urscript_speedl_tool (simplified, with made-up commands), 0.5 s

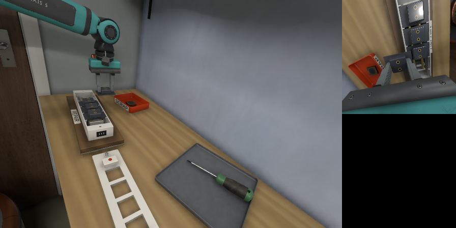R -239 259 639, 1 100 0, -82 0 -58, 39. Camera 389, 9 45 89, 98 -19 0

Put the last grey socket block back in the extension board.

speedl(in_tool([-0.075, 0.096, 0.050, 0.01, -0.01, 0.00]), a=5)
rq_move(178)
